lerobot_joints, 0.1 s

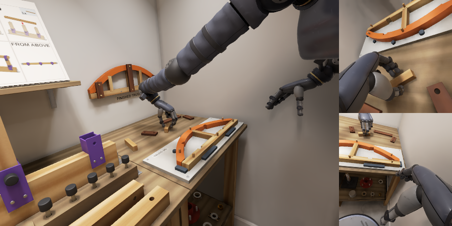R joints -20 7 -35 136 10 -75 11, 267 37 131, -16 34 -93, 86 51 4, 96, tips 15 -12 123, 21 106 124, 4 106 125, -13 107 122, -28 104 102. L joints 33 44 -7 36 69 -103 -131, 434 516 30, 0 0 -100, 17 99 0, 30, tips 15 -25 125, 24 -70 125, 6 -69 125, -10 -40 66, -21 -39 60. Torso joints 757. Camera -375 466 327, 96 4 -28, 2 -100 -7
{"right_j1.pos": -19.7, "right_j2.pos": 6.6, "right_j3.pos": -35.4, "right_j4.pos": 136.1, "right_j5.pos": 10.0, "right_j6.pos": -74.8, "right_j7.pos": 10.5, "right_grip.pos": 100, "right_thumb_x.pos": 15.0, "right_thumb_y.pos": -12.0, "right_thumb_z.pos": 123.1, "right_index_x.pos": 21.1, "right_index_y.pos": 105.7, "right_index_z.pos": 124.2, "right_middle_x.pos": 4.0, "right_middle_y.pos": 106.3, "right_middle_z.pos": 125.3, "right_ring_x.pos": -12.5, "right_ring_y.pos": 106.7, "right_ring_z.pos": 121.6, "right_little_x.pos": -28.1, "right_little_y.pos": 104.4, "right_little_z.pos": 102.2, "left_j1.pos": 32.9, "left_j2.pos": 43.6, "left_j3.pos": -6.9, "left_j4.pos": 36.1, "left_j5.pos": 68.8, "left_j6.pos": -102.5, "left_j7.pos": -131.0, "left_grip.pos": 31, "left_thumb_x.pos": 15.0, "left_thumb_y.pos": -25.0, "left_thumb_z.pos": 124.6, "left_index_x.pos": 24.0, "left_index_y.pos": -70.0, "left_index_z.pos": 125.1, "left_middle_x.pos": 6.0, "left_middle_y.pos": -69.2, "left_middle_z.pos": 125.4, "left_ring_x.pos": -9.9, "left_ring_y.pos": -40.5, "left_ring_z.pos": 66.0, "left_little_x.pos": -21.5, "left_little_y.pos": -38.8, "left_little_z.pos": 59.5, "t1.pos": 757.5}

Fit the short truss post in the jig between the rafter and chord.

{"right_j1.pos": -19.8, "right_j2.pos": 6.6, "right_j3.pos": -35.4, "right_j4.pos": 136.2, "right_j5.pos": 10.0, "right_j6.pos": -74.7, "right_j7.pos": 10.5, "right_grip.pos": 100, "right_thumb_x.pos": 14.9, "right_thumb_y.pos": -12.0, "right_thumb_z.pos": 123.1, "right_index_x.pos": 21.1, "right_index_y.pos": 105.6, "right_index_z.pos": 124.3, "right_middle_x.pos": 3.9, "right_middle_y.pos": 106.3, "right_middle_z.pos": 125.3, "right_ring_x.pos": -12.6, "right_ring_y.pos": 106.7, "right_ring_z.pos": 121.6, "right_little_x.pos": -28.2, "right_little_y.pos": 104.3, "right_little_z.pos": 102.2, "left_j1.pos": 33.6, "left_j2.pos": 42.9, "left_j3.pos": -7.5, "left_j4.pos": 33.8, "left_j5.pos": 68.1, "left_j6.pos": -101.3, "left_j7.pos": -132.5, "left_grip.pos": 23, "left_thumb_x.pos": 15.0, "left_thumb_y.pos": -29.9, "left_thumb_z.pos": 124.6, "left_index_x.pos": 24.0, "left_index_y.pos": -66.0, "left_index_z.pos": 125.1, "left_middle_x.pos": 6.0, "left_middle_y.pos": -64.3, "left_middle_z.pos": 125.5, "left_ring_x.pos": -10.0, "left_ring_y.pos": -40.6, "left_ring_z.pos": 65.3, "left_little_x.pos": -20.8, "left_little_y.pos": -38.8, "left_little_z.pos": 59.4, "t1.pos": 757.5}
